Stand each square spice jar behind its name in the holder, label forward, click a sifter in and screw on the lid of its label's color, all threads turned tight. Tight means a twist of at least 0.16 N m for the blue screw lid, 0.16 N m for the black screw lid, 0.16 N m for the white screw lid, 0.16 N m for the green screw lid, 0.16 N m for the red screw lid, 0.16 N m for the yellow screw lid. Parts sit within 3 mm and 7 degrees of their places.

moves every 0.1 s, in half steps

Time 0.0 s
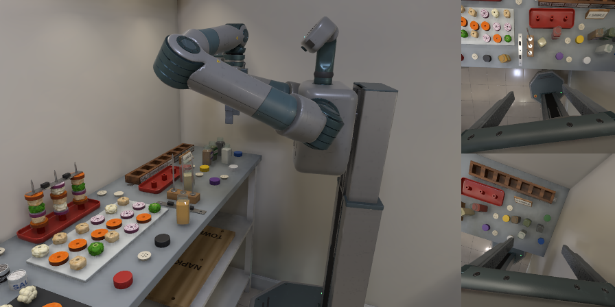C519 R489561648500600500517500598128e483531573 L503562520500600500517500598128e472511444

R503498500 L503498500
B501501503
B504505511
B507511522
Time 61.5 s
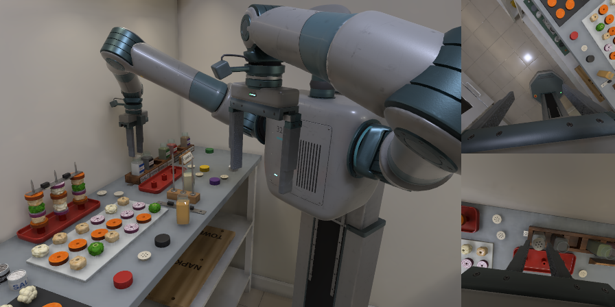C519 R404612564499600500535500594044e425506491 L515562392500600500439500579128e552511317

hold
hold
hold
R503498500498500501477
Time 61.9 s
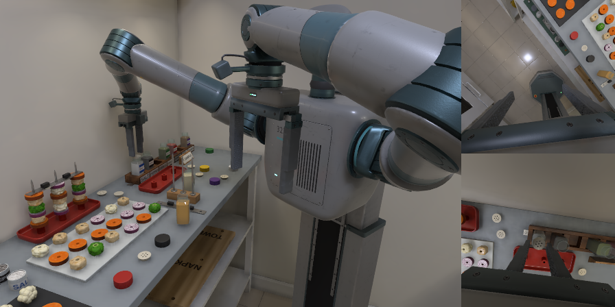C519 R404612564501600500535500594043e424507491 L516562392500600500439500579128e552511317

hold
hold
hold
hold
R502504499
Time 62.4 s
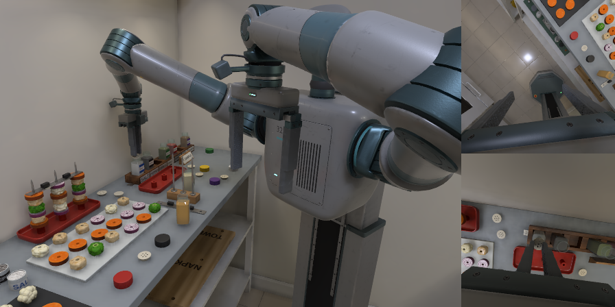C519 R404612564500600499535501594021e424507491 L516562392500600500439500579128e552511317

R503514500
R503522500
R503526500
R503526500
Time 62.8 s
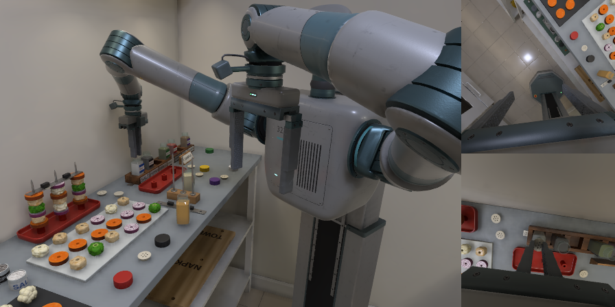C519 R404614564500600500535500594021e424508492 L516562392500600500439500579128e552511317

R503532500
R503534500
hold
R503532500499500498500
hold
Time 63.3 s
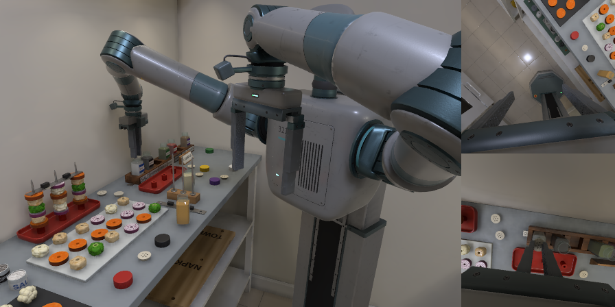C519 R404614564499600500534500594021e423509492 L516562391500600500439500579128e551511317

hold
R492502483e504498485
R478478461499500498516e511488462
R454468425
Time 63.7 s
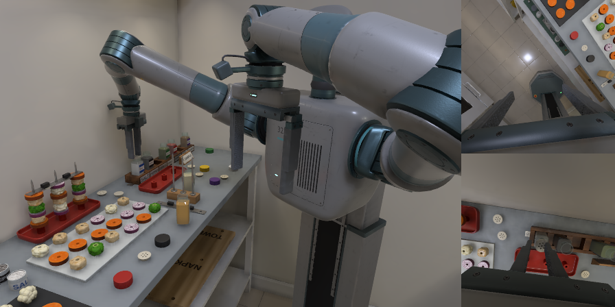C519 R402614561500600500534500594037e424508490 L516562392500600500439500579128e552512317

R432464396500500500515
R421478374502500509500
R416504365505500516500e520514387
R418546374508500524500e520526393
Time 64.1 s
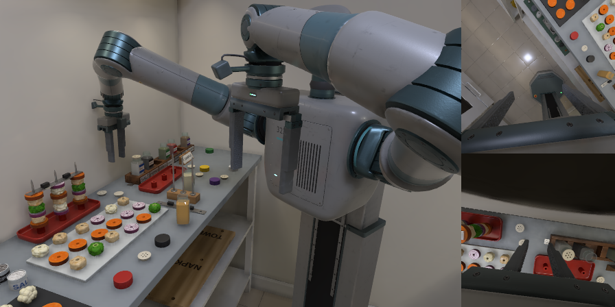C519 R389611542495600502534500594050e427509474 L516562392500600500439500579128e552511317

R428580391509500528500
R448604421507500522500
R466610448504500515500
R484596472
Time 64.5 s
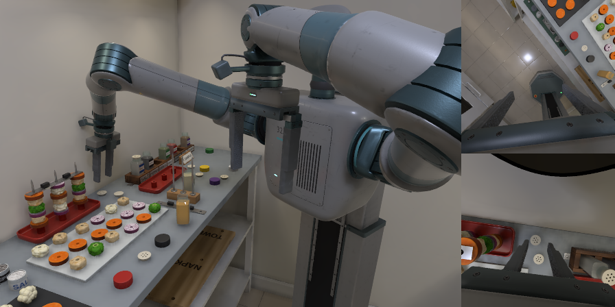C519 R381627529485599506534500594050e427516462 L516562392500600500439500579128e552511318

R493574488501500504500
R499544496
hold
hold
